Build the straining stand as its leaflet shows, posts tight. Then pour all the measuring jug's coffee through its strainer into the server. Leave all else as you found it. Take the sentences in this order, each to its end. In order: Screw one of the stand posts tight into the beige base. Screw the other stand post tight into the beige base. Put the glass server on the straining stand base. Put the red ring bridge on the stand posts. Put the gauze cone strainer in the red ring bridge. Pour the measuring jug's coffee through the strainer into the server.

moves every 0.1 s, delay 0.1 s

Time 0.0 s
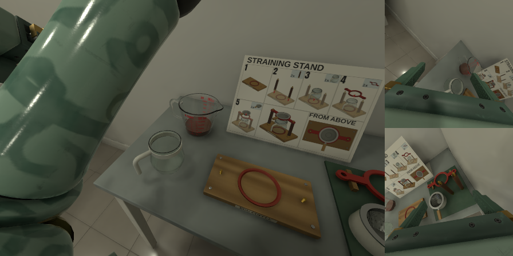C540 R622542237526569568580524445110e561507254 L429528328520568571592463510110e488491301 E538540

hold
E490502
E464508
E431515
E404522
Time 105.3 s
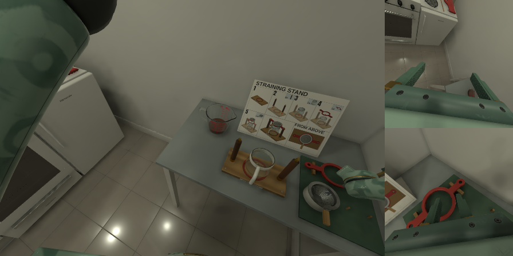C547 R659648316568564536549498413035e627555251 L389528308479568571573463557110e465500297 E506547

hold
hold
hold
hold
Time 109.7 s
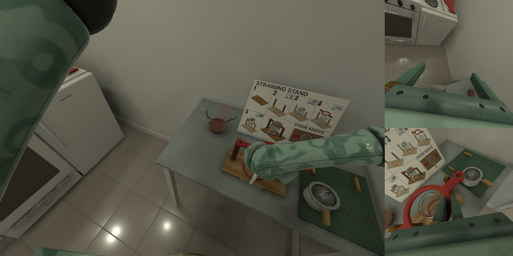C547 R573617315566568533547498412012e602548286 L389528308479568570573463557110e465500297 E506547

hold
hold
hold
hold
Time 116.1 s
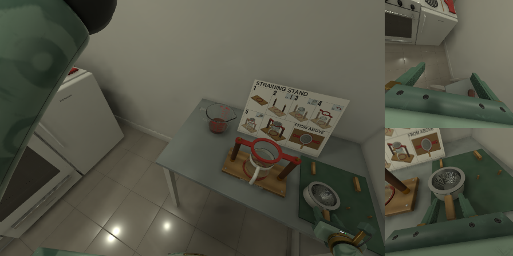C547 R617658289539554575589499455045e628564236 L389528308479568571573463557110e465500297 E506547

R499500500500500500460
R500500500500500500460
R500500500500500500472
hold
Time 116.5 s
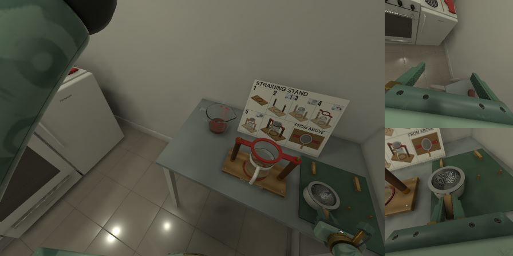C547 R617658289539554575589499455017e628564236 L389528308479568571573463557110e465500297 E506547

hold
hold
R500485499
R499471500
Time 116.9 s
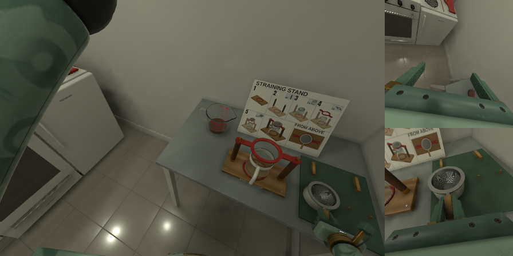C547 R617658289539554575589499455017e628564236 L389528308479568571573463557110e465500297 E506547

R498461506501502500500
R495461513501505500500
R491464526501509500500
R487469536501513499500
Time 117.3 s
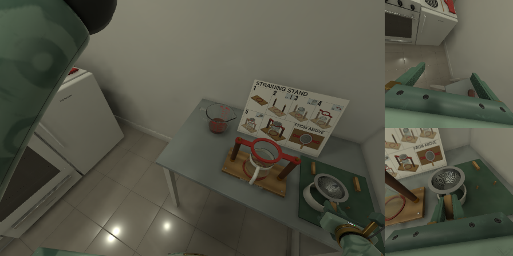C547 R616643292542554573587499450017e631556231 L389528308479568571573463557110e465500298 E506547

R482471540501515500500e492510533
R479471538500515500500
R475469534500511500500
R471468530500507500500
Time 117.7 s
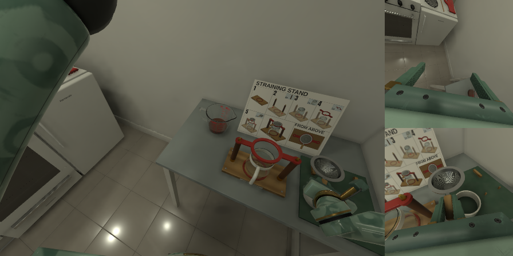C547 R608630308557553563575499434017e629558242 L389528308479568570573463557110e465500297 E506547

R468467526
R465467524
R461470520
R456474516500498500500
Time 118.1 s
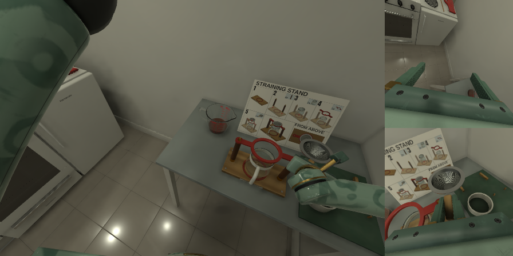C547 R595617319559553561572499431017e624562253 L389528308479568571573463557110e465500297 E506547

R451483511500492500500
R447492507500486500500e482509523
R446501501501482500500e482509520
R450506498501483500500e483510516
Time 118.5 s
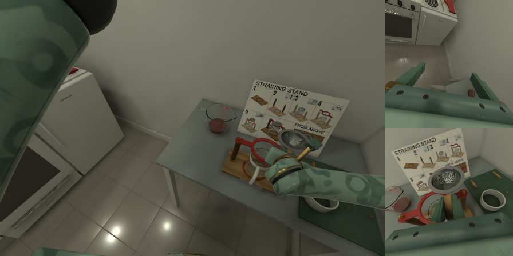C547 R574611323550553568581498441017e616567264 L389528308479568571573463557110e465500297 E506547

R462508496500487500500e487509511
R476505497500492501500
R489502498
R496500500500499500500
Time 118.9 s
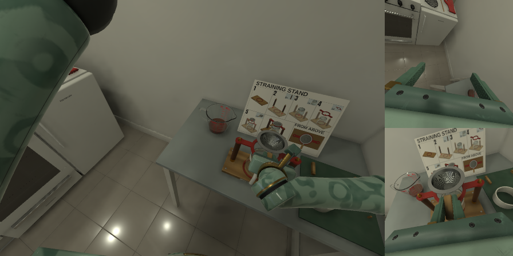C547 R560614322538553576590499456017e610570269 L389528308479568571573463557110e465500297 E506547

R500500500
hold
hold
hold
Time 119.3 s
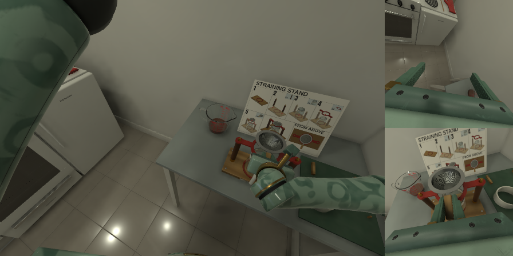C547 R560614322538553576590499456017e610571270 L389528308479568571573463557110e465500297 E506547

hold
R502507499
R503514499
R502518499500499500500
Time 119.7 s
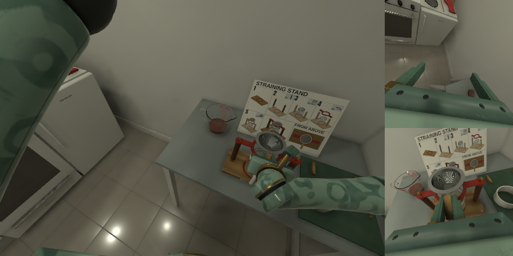C547 R560616322538553576590499455017e610571270 L389528308479568571573463557110e465500297 E506547

R501517499
R500516499
R500514500
R500512500
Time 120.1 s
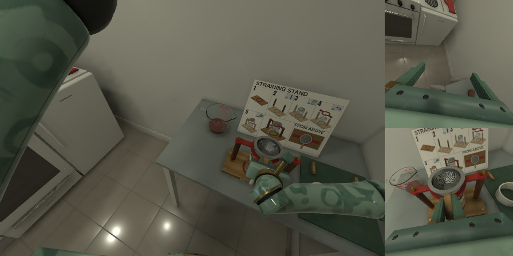C547 R561623322537554576590499456017e609572269 L389528308479568571573463557110e465500297 E506547

R500509499
R500505499
hold
hold
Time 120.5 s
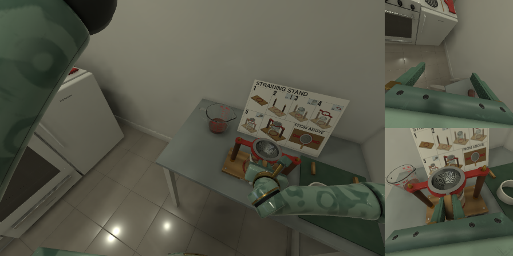C547 R561626322537554576590499456017e608574269 L389528308479568571573463557110e465500297 E506547

hold
R500499500500500500528
hold
hold
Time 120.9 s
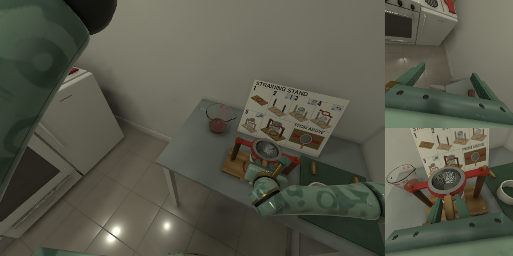C547 R561626322537554576590499456044e608574269 L389528308479568571573463557110e465500297 E506547

hold
R499495497
R497487494
R495479490
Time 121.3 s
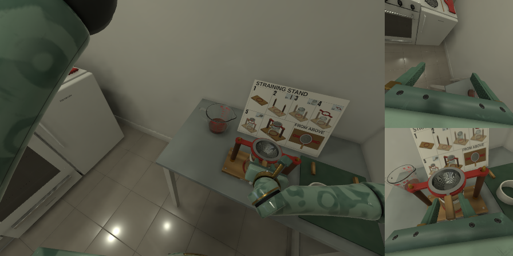C547 R561625321537554576590499456045e608574269 L389528308479568571573463557110e465500297 E506547

R494474488e501500499
R495475489
R496481493
R498490495
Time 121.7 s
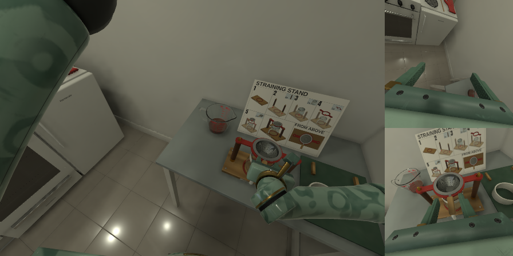C547 R558615317537554576590499457045e609573268 L389528308479568571573463557110e465500297 E506547

R499496498
hold
hold
hold
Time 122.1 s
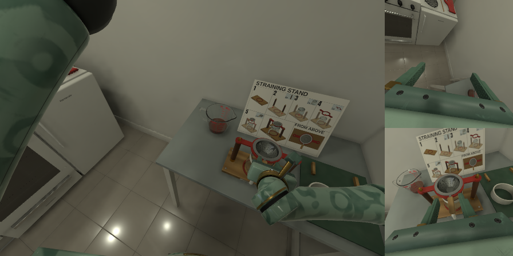C547 R558613316537554576590499456045e609574267 L389528308479568571573463557110e465500297 E506547

B502502501
B505507504
B508512507
B511517510
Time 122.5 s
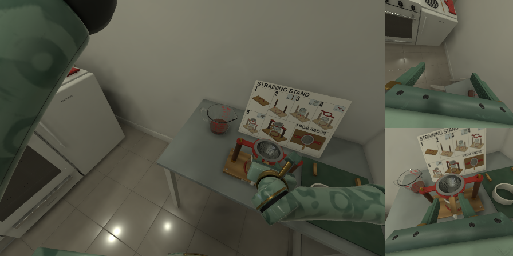C547 R558614316537554576590499456045e609574268 L388528308479568571573463557110e464500298 E506547

B515521512
B518525514
B521529517
B523533519
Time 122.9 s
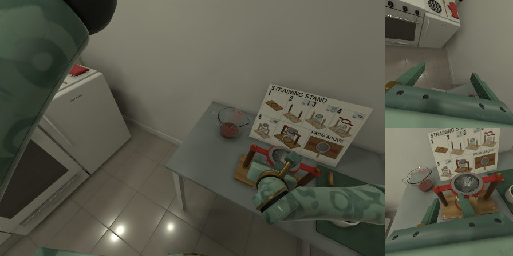C547 R558614316537554576590499456045e611574266 L388528308479568571573463557110e466500296 E506547

B526537521
B527540522
B529542524
B530544525
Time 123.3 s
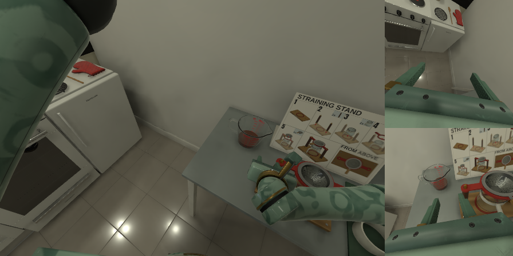C547 R558614316537554576590499456045e611574265 L388528308479568571573463557110e468500296 E506547

B531545526
B532546527
B531545526
B532546526
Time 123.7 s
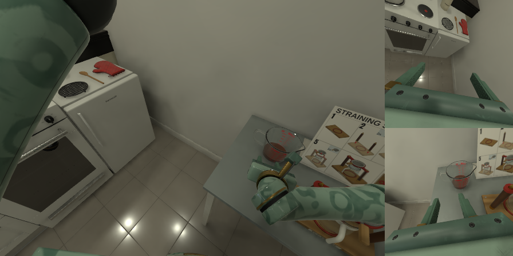C547 R558613316537554576590499456045e612574264 L389528308479568570573463557110e468500295 E506547

B531545525
B529542524
B528540523
B527539523
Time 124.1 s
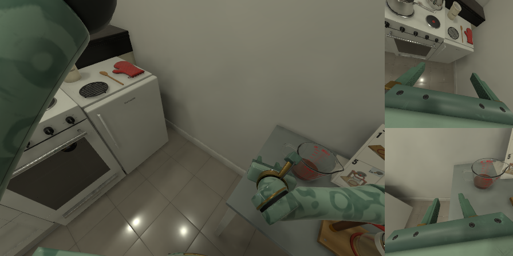C547 R558614316537554576590499456045e612574264 L389528308479568570573463557110e468500296 E506547

B525536521
B522532518
B520528516
B516523514
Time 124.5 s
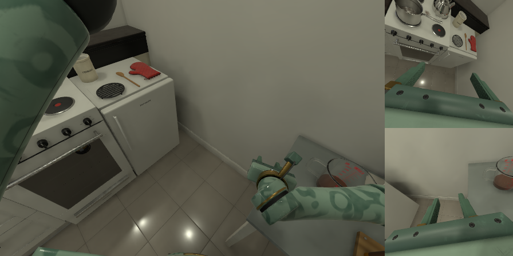C547 R558614316537554576590499456045e610574267 L389528308479568570573463557110e465500297 E506547

B513519511
B510514508
B507509505
B503505503
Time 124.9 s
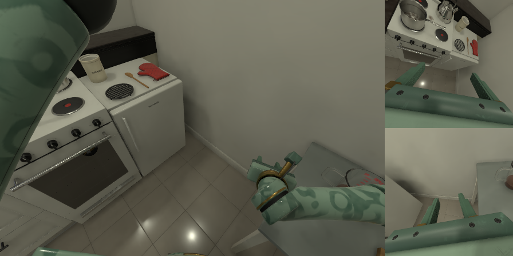C547 R558613316537554576590499456045e610574267 L389528308479568570573463557110e466500297 E506547

hold
hold
hold
hold
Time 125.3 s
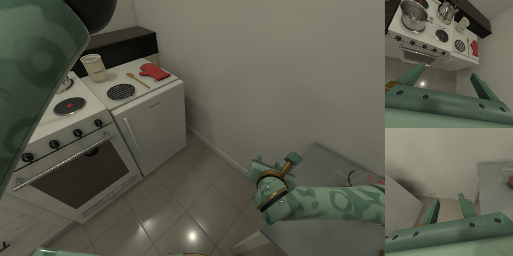C547 R558613316537554576590499456045e609574268 L388528308479568571573463557110e465500298 E506547

hold
E489499
E467498
E436495
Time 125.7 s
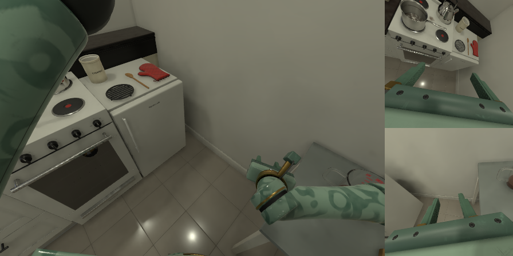C547 R556614317536554576591499458045e608574270 L387528306478568570572463559110e464500297 E505547

E404493
E375491
E354490
E341489
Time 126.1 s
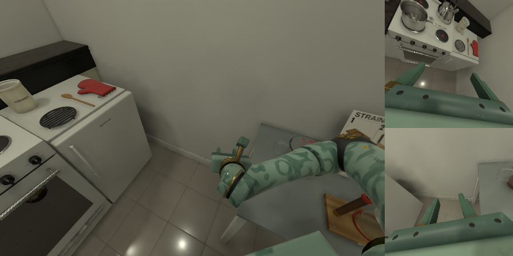C546 R518614334503554584600499496045e584575310 L366529258452568556544463582110e440501279 E482545

E338488
E345488
E361490
E387492
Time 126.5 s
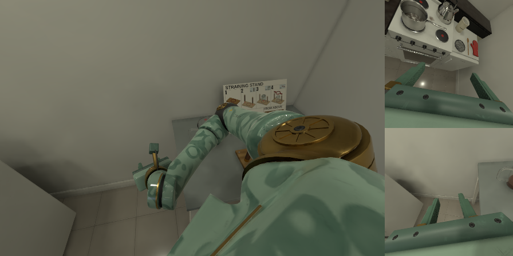C543 R448615324451554568581499559045e515576347 L375530171428568515484463591110e421502233 E444542

E419494
hold
hold
hold
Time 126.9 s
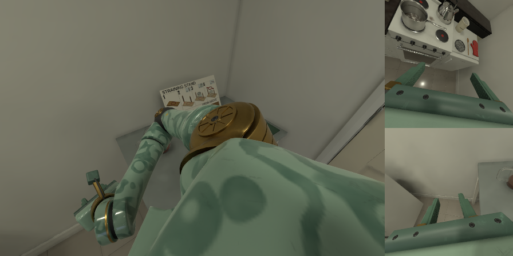C541 R419616304431554549557499582045e476576346 L400530135427568491455463581110e423502209 E425541

hold
hold
hold
hold
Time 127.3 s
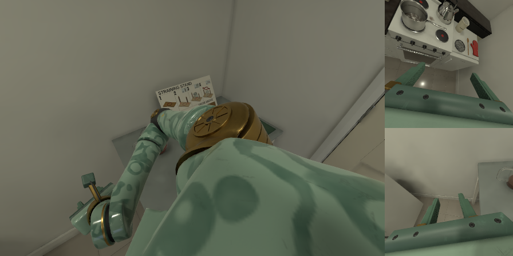C541 R417616302430554547555499583045e473576346 L403530133427568489453463580110e424502207 E423541

R498507507497508502540
R495514514494518504540
R492521520491526506533
R491525523489531507500
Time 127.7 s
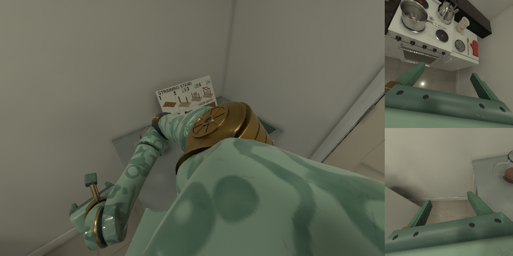C541 R416620305436554555568506573092e473580344 L403530133427568489453463580110e423502207 E423541

R491526525489533507500
R492526525489534508500
R494522526488534508500e499515484
R495518527488533508500
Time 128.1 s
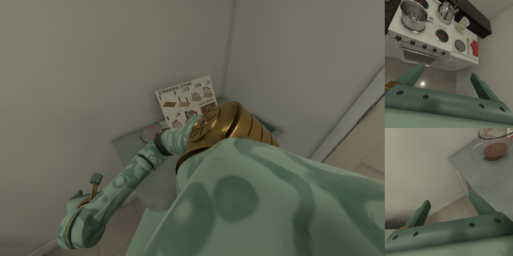C541 R412631315461559571592523531092e475590337 L403530133427568489453463580110e424502207 E423541

R496512528487533511500
R498508528486534515500
R500503529486534518500
R500498530486534520500e505497507
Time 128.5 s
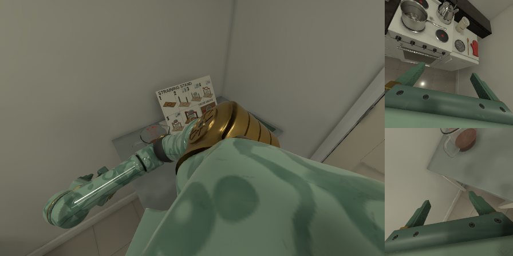C541 R410635326483567572591538486092e475593333 L403530133427568489453463580110e424502207 E423541

R501494531485534521500
R501490532485534521500
R503490534485535521500
R504491533486535520500
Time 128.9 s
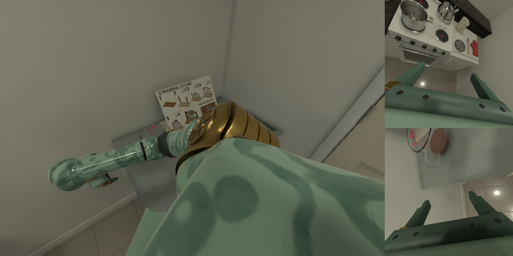C541 R410634339495579562558552438092e478592337 L403530133427568489453463580110e424502207 E423541

R506494534486535520500
R507496535487534519500
R512499540488536513500
R516502544488538508500
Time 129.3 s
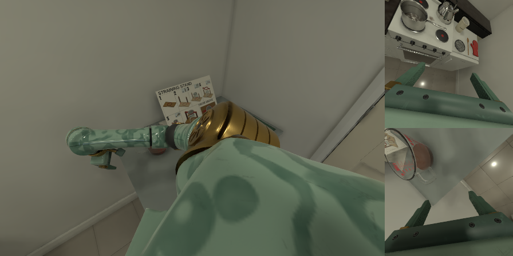C541 R413631355500590543497543410092e483589342 L403530133427568489453463580110e424502207 E423541

R519506545488538505500
R521509546488538504500
R522511543489536504500
R520511539491533504500
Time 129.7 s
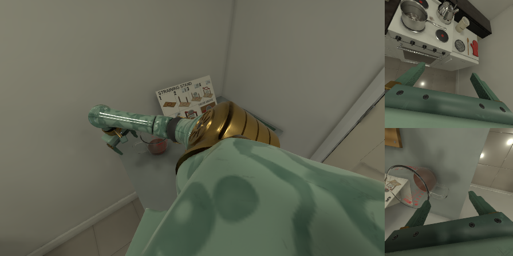C541 R420634374512597523446526420092e485585346 L403530133427568489453463580110e424502207 E423541

R514507527494523503500
R508504517496514502500
R503502507498506501500
R501500502
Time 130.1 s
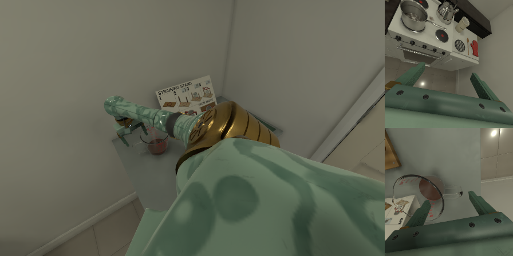C541 R425637384514598511424518438092e484582348 L403530133427568489453463580110e424502207 E423541

hold
hold
hold
R500511501501501499500
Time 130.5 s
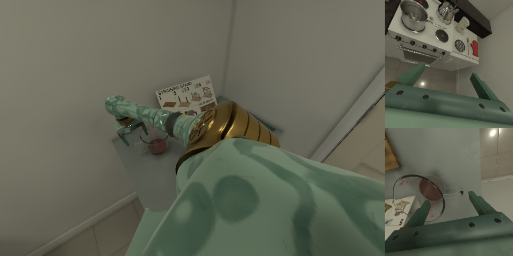C541 R425638385514599510423517439092e483582348 L403530133427568489453463580110e423502207 E423541

R499522503501502499500
R499530503501503500500
R499530503501503500500
R499526502501502500500
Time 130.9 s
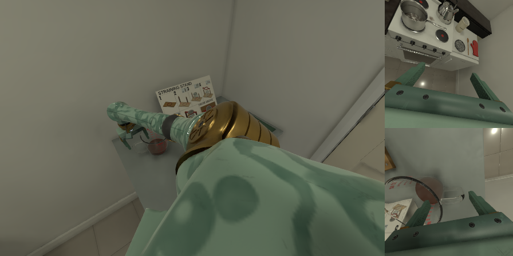C541 R425645386515598511421518441092e481583346 L403530133427568489453463580110e424502207 E423541

R499520502
R500516501
R500513500
R500508500
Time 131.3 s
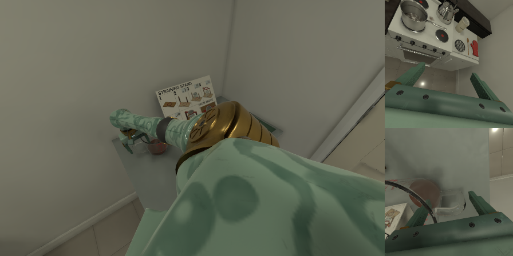C541 R425655386515598511420519443092e476584343 L403530133427568489453463580110e424502207 E423541

hold
hold
R501499500500500500460
R501499500500500500460
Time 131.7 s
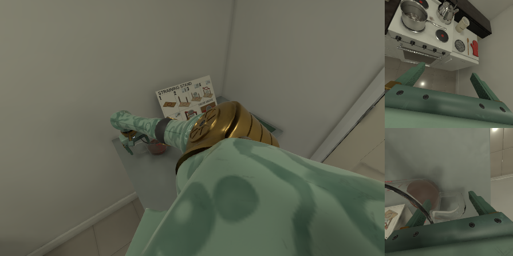C541 R425657386515598511420519443092e475584342 L403530133427568489453463580110e424502207 E423541

R501499500500500500460
R501499500500500500490
R501499500500500500490
R501499500500500500490
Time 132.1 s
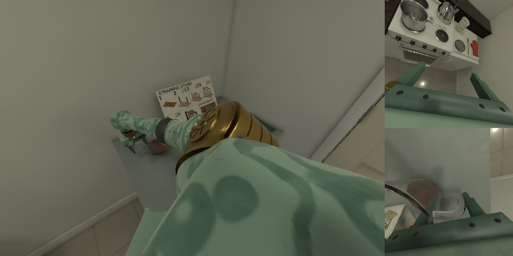C541 R425657386515598511420518442066e476584342 L403530133427568489453463580110e424502207 E423541

hold
hold
hold
hold
